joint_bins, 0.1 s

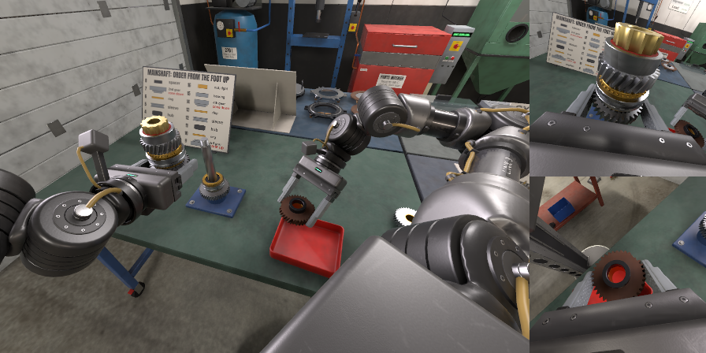R joints 121 91 -111 136 -60 35 -121, 318 -323 126, 0 71 -71, 100 0 0, 83. L joints 79 5 -60 125 -71 -57 -51, 490 -131 259, 62 -74 -26, -77 -64 0, 72. Torso joints 636. Head -40 41. Camera 117 -55 520, 57 -48 -66, -64 -77 0

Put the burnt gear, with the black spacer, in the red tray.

122 137 124 131 126 123 117 168 128 128 128 128 128 128 128 144 128 128 128
